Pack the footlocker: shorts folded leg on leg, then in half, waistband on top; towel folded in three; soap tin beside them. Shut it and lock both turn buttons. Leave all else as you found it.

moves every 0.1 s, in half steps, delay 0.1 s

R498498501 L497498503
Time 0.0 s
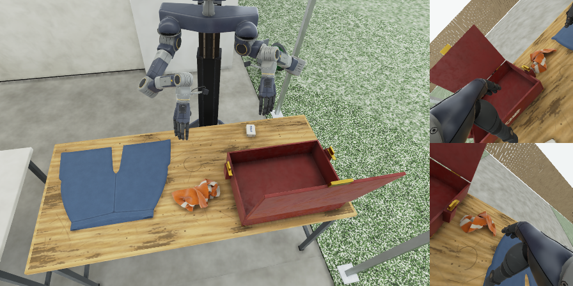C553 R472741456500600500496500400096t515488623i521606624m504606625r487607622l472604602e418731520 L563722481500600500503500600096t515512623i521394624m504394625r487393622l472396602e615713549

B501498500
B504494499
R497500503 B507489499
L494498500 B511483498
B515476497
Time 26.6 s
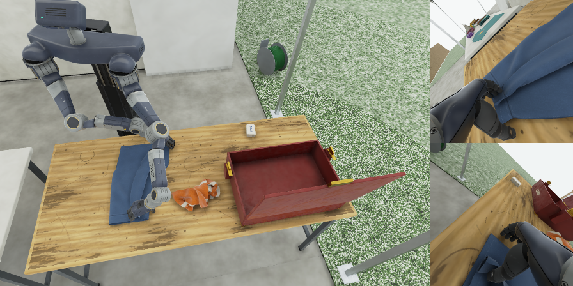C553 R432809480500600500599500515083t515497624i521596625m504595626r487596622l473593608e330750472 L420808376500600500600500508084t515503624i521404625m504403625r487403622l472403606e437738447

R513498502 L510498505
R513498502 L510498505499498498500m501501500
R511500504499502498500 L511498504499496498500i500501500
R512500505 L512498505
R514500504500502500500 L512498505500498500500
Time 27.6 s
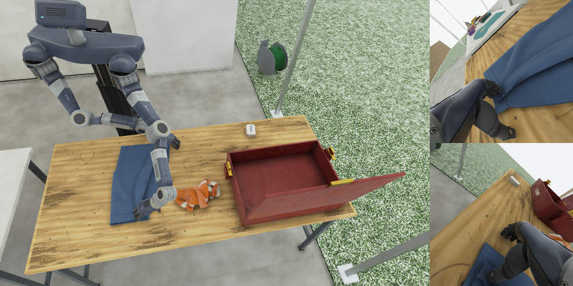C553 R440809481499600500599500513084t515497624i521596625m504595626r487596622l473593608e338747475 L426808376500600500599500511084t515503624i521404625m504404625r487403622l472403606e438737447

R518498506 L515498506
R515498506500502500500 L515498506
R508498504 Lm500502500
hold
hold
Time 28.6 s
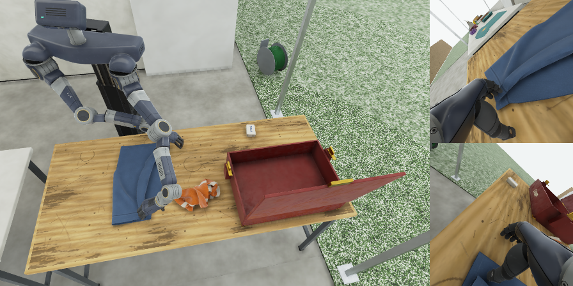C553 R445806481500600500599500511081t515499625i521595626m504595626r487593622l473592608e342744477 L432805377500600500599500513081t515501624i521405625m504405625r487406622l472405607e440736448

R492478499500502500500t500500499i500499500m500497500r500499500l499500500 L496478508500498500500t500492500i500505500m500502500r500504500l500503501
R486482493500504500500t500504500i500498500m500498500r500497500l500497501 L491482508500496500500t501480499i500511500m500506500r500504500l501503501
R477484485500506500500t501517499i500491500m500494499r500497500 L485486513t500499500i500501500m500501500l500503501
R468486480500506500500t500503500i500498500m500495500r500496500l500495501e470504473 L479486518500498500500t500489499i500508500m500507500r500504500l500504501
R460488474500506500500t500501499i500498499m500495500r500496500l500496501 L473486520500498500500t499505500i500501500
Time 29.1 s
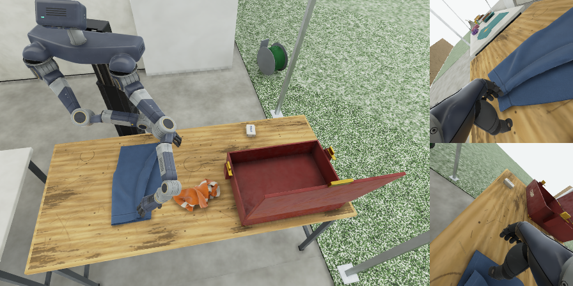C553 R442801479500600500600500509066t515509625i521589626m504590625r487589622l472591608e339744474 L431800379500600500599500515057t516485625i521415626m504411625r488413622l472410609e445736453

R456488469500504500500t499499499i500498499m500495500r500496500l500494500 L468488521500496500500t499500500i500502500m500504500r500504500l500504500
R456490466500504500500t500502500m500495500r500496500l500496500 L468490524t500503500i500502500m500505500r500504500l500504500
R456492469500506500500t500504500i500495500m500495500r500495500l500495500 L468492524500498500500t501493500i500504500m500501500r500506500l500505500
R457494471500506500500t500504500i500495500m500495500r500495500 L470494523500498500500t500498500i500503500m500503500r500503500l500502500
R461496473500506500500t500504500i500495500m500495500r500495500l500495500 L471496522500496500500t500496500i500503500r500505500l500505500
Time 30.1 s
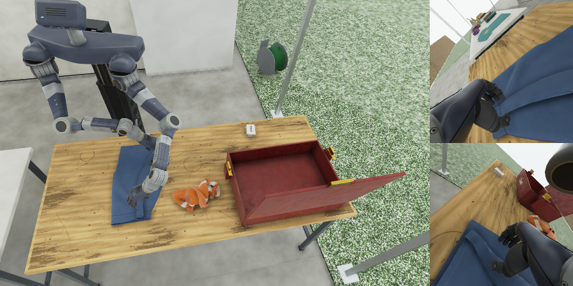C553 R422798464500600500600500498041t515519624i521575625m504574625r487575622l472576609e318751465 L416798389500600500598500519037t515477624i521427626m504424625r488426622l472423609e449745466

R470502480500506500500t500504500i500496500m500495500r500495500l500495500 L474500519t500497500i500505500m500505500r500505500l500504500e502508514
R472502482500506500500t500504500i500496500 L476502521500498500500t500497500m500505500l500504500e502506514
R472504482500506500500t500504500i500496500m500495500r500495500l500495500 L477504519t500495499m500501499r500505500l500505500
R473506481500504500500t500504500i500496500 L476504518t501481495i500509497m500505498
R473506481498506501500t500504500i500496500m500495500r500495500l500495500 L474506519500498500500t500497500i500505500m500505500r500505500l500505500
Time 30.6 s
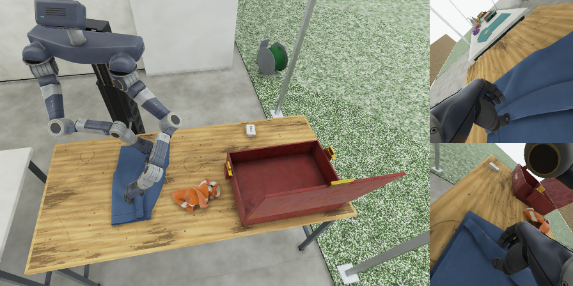C553 R414799458500600501600500492028t515525624i521569625m504567625r488567622l472569609e311753466 L410798394500600500598500521027t515474624i521433625m504431625r488432622l472430610e449748471

R473508483498506501500t500504500i500496500 L474508519t500501501m500503501
R476508487500506500500t500504500i500496500e480504498 L477508517t499505502m500503501
R486506493t501511497i500495499m500497499 L486504512t500499500i500502500m500501500
R496502498t500502500i500498500m500499500 L494500505t502485495i500509497m500504498
Rt500509498i500496499m500497499 Lt500497500i500502500m500501500
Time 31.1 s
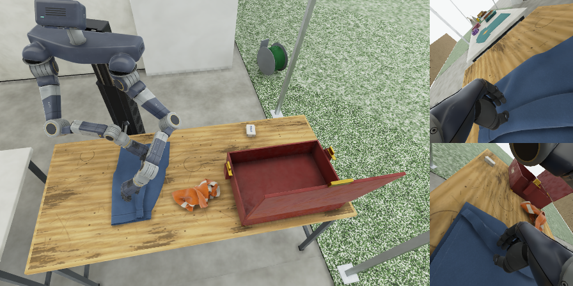C553 R408801454500600500599500487015t516532624i521562625m504562625r488562622l472564609e305755466 L404801398501600500598499522017t515468624i521438625m504436625r488437622l472435610e448752474

Rt499496501i500502500m500501500 Lt501491497i500505498m500503499
R497498500499500498500t499495501i500503501m500503501r500502500l500502500 L498500504t499510503i500493501m500499501r500498500l500499500
R492504491498500494500 L494506508500508497500i500494501
R487512482499500490500t500495501i500503501m500504501r500503500l500503500 L486512512500514494500t499511502i500492501m500497501r500497500l500497500
R486516480500500487500i500502500m500502500 L485514513499518493500t500505501i500496501
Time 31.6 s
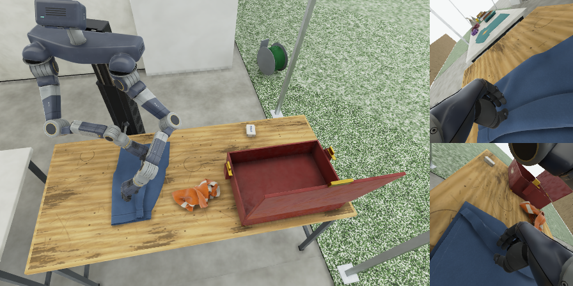C553 R408801453501600500599499487016t515532624i521563625m504563625r488563622l472565609e304756466 L404801398501600500598499521010t516464623i521440624m504438625r488436622l472435610e448752474

R487516482498500486500t500497500i500503500m500503500r500503500l501503500 L486514512501518492500t500504500i500497500m500497500r500497500l501497500
R490516488498500486500 L489514509501518492500r500498500
R492514494498500488500 L494512508500518494500i500499500
R496512498499500493500 L497510505500510497500
R498510501 L498510501
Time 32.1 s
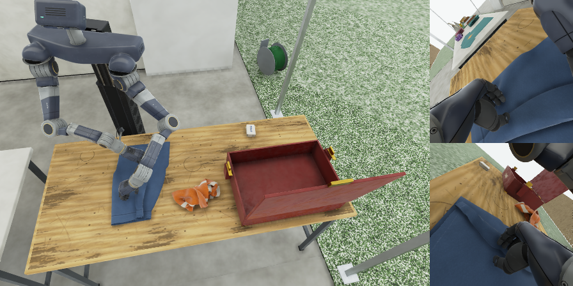C553 R405805448513599499598487487024t515527624i521567626m504567626r487567622l473569609e298760471 L401805401507600500600493504024t515473624i521434625m504434625r488433622l473431610e446751470

R498510501 L498510501
R498510501 L498510501
R498508501 L498508501
R498506504 L497506503
R498504504 L498504504
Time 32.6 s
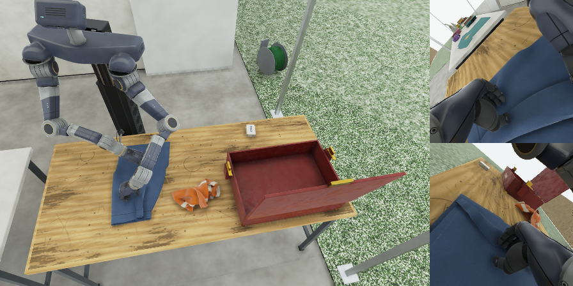C553 R405809448515599499598485487025t515527624i521567626m504567626r487567622l473569609e298761472 L401808401508600500600492502025t515473624i521433625m504434625r488432622l473431610e446752470

hold
Rt501499500
L498498501
R498500501
L498500501
R498502501
R500504503 L500502503
R500504503498500501500 L500502503
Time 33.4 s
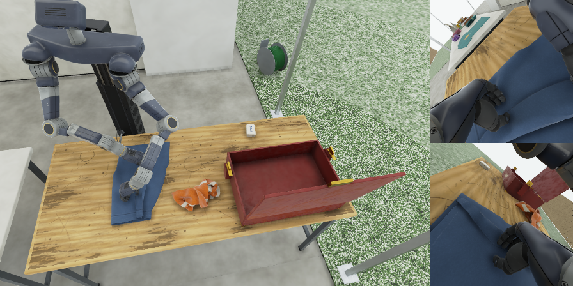C553 R405810448515599499598485487025t515527624i521567626m504567626r487567622l473569609e298761472 L401810401508600500600492502025t515473624i521433625m504434625r488432622l473431610e445752470

Le503494495
Rt501499501
hold
hold
R501504502501500502500t501496501i500502500m500502500r500502500l500502500 L501500502t500503500i500497500m500496500r500498500l500497500
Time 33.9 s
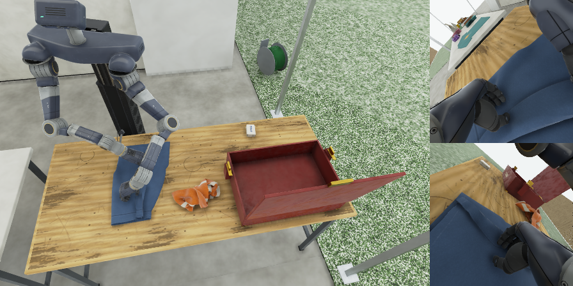C553 R405810448514599498598486487025t515527624i521567626m504567626r487567622l473569609e298761472 L401810401508600500600492502025t515473624i521434625m504434625r488432622l473431610e446751470

R504504502501500504500t501494500i500503499m500503499r500503500l500503500 L504500502500502503500t500506500i500494500m500494500r500496500l500495500
R507504502501500504500t501492500i500504500m500505500r500504500l500504500 L507502502t500507501i500493501m500493501r500496500
R507506502501500504500t501494500i500502500m500502500r500502500l500502500 L507502502500500503500t500507501i500493501m500493501r500496500l500496500
R505504503500500506500t501491500i500505500m500505500r500504500l500505500 L504500502501500504500t500507500i500493500m500493501r500496500l500497500
R504504502500500506500r500504500 L504502502501500504500t501506500i500493500m500493501r500496500l500497500
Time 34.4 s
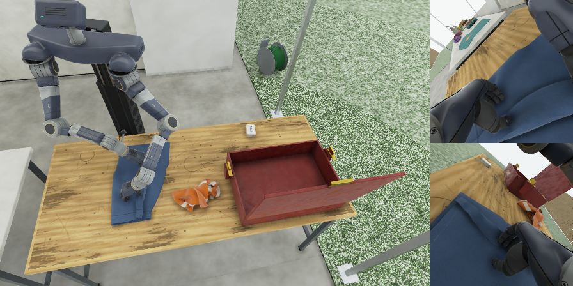C553 R407810447510599499599490487034t515521624i521570625m504571625r487571622l473573609e301759470 L403810401506600500600494501038t515480625i521427626m504426625r488427622l473425610e446751471

R504504502501500504500t501490500i500507500m500505500r500505500l500505500 L504502502500500503500t501507499i500492499m500493500r500496500l500496500
R504504502501500504500t501491500i500506500m500504500r500504500l500504500 L504500502500500503500t501507500i500491500m500492500r500496500l500495500
R504504502501500504500t501490500i500507500m500505500r500505499l500504500 L504500502t500507500i500492500m500492500r500496500
R504502502t500490500i500507500m500505500r500504499l500504500 L504500502t500508500i500492500m500492500r500495500l500495500
R503502503t500490500i500508500m500506500r500504500l500504500 L504500502498500501500
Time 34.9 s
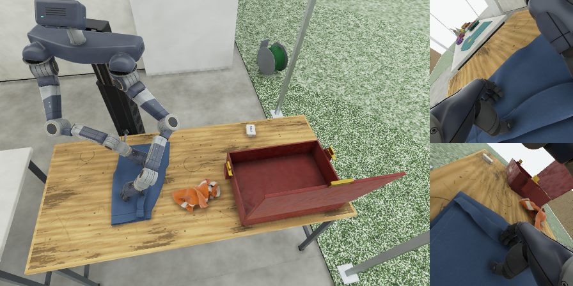C553 R409810447506600499599494488051t516513624i521579625m504578625r487579622l473581609e304757468 L404810401503600500600497501056t515488624i521417625m504418625r488421622l473419610e446751471

R503502503t500490499i500508500m500507500r500504500l500505500 L503500503t500507500i500494500m500493500r500495500l500495500
R504502502500500503500t500491499i500507500m500507500r500504500l500504500 L503500503
R504502502t500490499i500507499m500508500r500505500 L504500502t500506499i500495499m500493500r500495500l500496499
R504502502m500507500r500504500l500501500 L504500502i500497499m500495500
R504502502t500493500i501505500m500508500r500505500l500502500 L504500502501500502500t500501500i500498500r500501500l500501500
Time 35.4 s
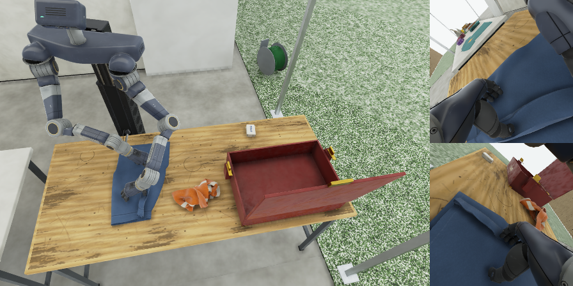C553 R410810447504600499599496488072t515502623i521590625m504588625r487586622l473587609e307756467 L406810401502600500600498501072t515496624i521409625m504410625r487414622l473412609e446752472

R506502500t500496500 L504500502t500498501i500501501m500499501r500501500l500501500
R506502500501500502500t500495500i501505500m500506500r500505500l500504499 L504500502t500499501i500501501r500497500l500497500
R504502502r500503500l500505498 L505500503t500501500r500494500l500495499
R504502502t500495500i500505500m500506500r500504500l500506498 L505500503t500505500i500497500m500498500r500492500l500496499
R506502500498500501500t500496500r500503500 L507502502l500496498
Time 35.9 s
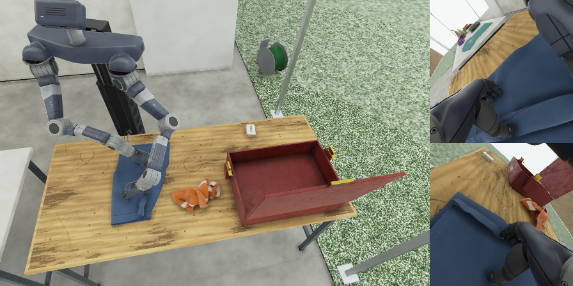C553 R412810447503600500599497488082t515497624i522595625m504594625r487592622l472591608e309755467 L407810401501600500600499501073t515496624i521409625m504407626r487411622l472409608e446751472

R506502500t500495500i499505500m500507500r500505500l500504498 L507502502t500506500i500497500m500497500r500496500l500496498
R506502500 L506500500t499506500i500497500m500497500r500496500l500494498
R504500502501502502500t500496500i499505500m500506501r500505500l500504498 L504500502t499507500i500496500m500496500r500495500l499493497
R503500500 L504500502t500504500i500495500m500497500
R503502500t500496499i500503499m500502500r500504500l499506497 L505500503t501502500i500494500m500495500r500495500l500496498
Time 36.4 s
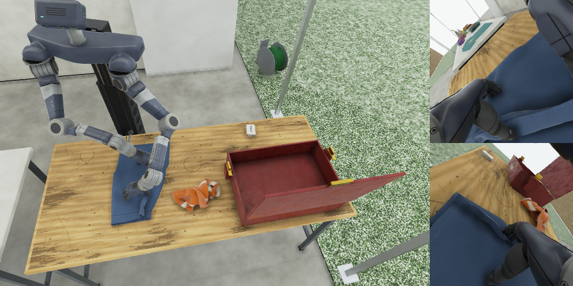C553 R414810447502600500599498487096t515491624i521603625m504603625r487598622l473596607e311754466 L409810401501600500600499501091t514507624i521402625m504401625r487402622l472402606e447751472

R504502502i500499500m500498500 L505500503500500500500i500495500m500496500
Rt500501500m500501500r500499500l499502499 L504500502t500502499i500495498m500494500r500495500l500496498
R504500502t500502501m500501500r500499500l499503499 L504500502
R504500502t500500501i501505499m500503500r500504500l499505497 L504500502t500504499i500494498m501494500r500496499l500497498
R504500502t500499500i501507498r500507500l500506497 L504500502498500501500l500498499
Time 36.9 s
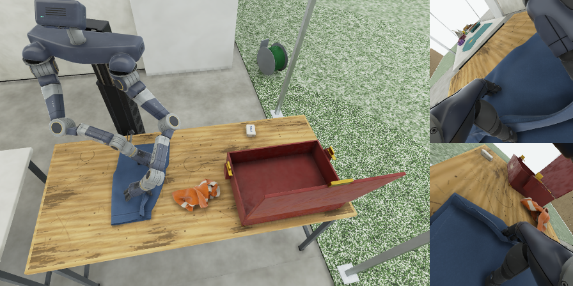C553 R415810447502600500599498487096t515488623i520599626m504604625r487600622l472599605e312753466 L410810401500600500600500501096t515509624i521397625m504394625r487396622l472397603e447751472

R503500500l500505497 L504500502i500494498
Li501500500m500498500r500499500
Li500502501m500499500
Rt500502501 L498500501i500502501m500501500
hold
Rt500503501
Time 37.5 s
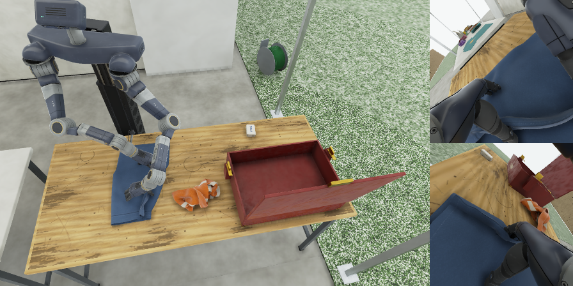C553 R415811446502600500599498487096t515486623i521606624m504606625r487607622l472602603e313753466 L411811401500600500600500501096t515512623i521393624m504391625r487393621l472396602e447751472

L500498503m500502500
R500492503499500496500 L498492501500500494500
R498484504498500491500 L498486501499498490500
R498484504498500488500 L498482501499498490500m499502501
R498486507499500490500r500497500l499500500 L500484500499500490500i500501500r500504500l500502501
R501488510499498490500t500512503i500494502m500497500r500494500l500498501 L502488496501502489500t500486504i500507503m500505501r500506500l500504502
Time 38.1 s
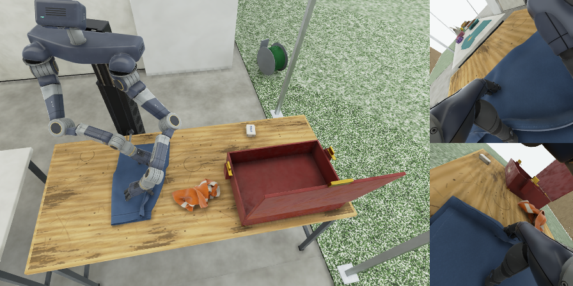C553 R416808447507600499599493487096t515489623i521606624m504606625r487607622l472602603e311755467 L412808401505600500600495502096t515512623i521394624m504393625r487393621l472396602e448750472

R505490509498496488500t500524504i499488503m500493500 L505490493501500489500t500497501i500503501m500503500r500503500l500501501
R510492515498496488500t500502501i500497501m500499500 L507492489501500489500t500493502i500505501m500503500r500505500l500504502
R514494520500496487500t500508501i500497501m500498501r500497500l499500500 L508492485501500489500t500483502i500510502m500506500r500505500l500504502e505480478
R518494521500496487500t500491498i500501499m500497500r500498500e501502502 L513492484501500489500t500499500i500502500m500504500r500502500l500501500e505478475
R521494522498496488500t500501500i500498501m500497500r500497500l500499500 L516492481498500488500t500503499i500501499m500504500r500502500l500499500
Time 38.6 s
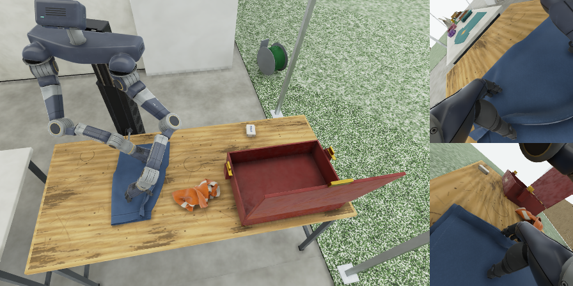C553 R418806450517598499598482490085t515501626i521599626m504603626r487600622l473598606e308757469 L414806398515599501599485501085t515500626i521403627m504399626r487401621l472401605e449747468

R524494522498496488500t500515501i500492502m500495500 L516496481498500488500t500507499i500496499m500500499r500503500l500502501
R524496522500496487500t500498498i500501498r500495500l500499501 L517496483500500487500t500491501i500504501m500503500r500504500l500504502
R522498520500496487500t500494498i500503498m500496500 L516496484501500489500t500501499i500501500r500503500l500499499
R520500517499498490500t500491498i500504498m500496500r500496500l499500500 L515496487499500490500t500502498m500505500r500503500l500502501
R520498514499498493500t500499499i500498499m500496499 L516498491499500493500t500504498i500500499m500504500l500503502
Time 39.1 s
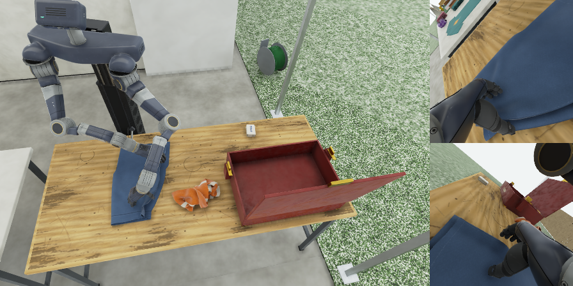C553 R426805455528596498596471494078t515502625i521595626m504596626r487595622l473595607e310758470 L419805392526597500597474501077t515497626i521406627m504404626r487405621l472403606e449742462

R520498512t500502500m500496500r500498500l500499501 L516498494t500499499i500501499m500504500r500502500l500505502
R521498509t500502500i500496500m500498500 L517498496t500496500i500502499l501502501
R519498510500498500500t500510501i500495501m500497500r500498500l500498501 L517498496t500496500i500504500m500502500r500502500l500502501
R519498510t501524499i500488501m500493499 L519498495t500489501i500505501m500503500
R519498510t500500499i500501500m500499500r500498500l500499500 L519498495t501479500i500510501m500506500r500502500
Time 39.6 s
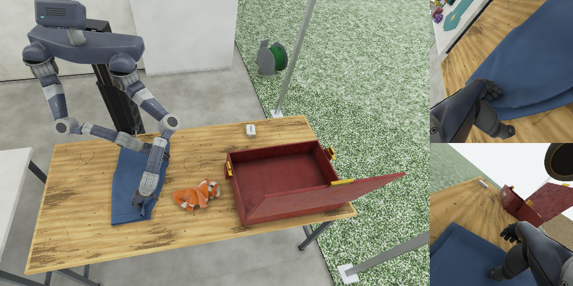C553 R431805457531595499595469495075t515502625i521592625m504591626r487592622l473592608e315757470 L424805390529596500596471501076t515499624i521407625m504409626r488408621l473408608e449741461

R519498510t500505499i500495499m500497500 L519498497t500497500i500502500m500501500r500505500l500504501
R519498510500498500500t499490499i500502499m500501500r500498500l500499500 L520498499t500491499i500506499m500504499r500508500l500507501
R519498510t500494500 L523498499500500500500t499510499i500497499m500500499r500501500l500501500
R521500509t500495500i500501500m500499500r500497500l500498501 L521498500t500507500i500499500m500501500r500499500l500498500
R519500507m500499500r500498500l500499501 L521498500
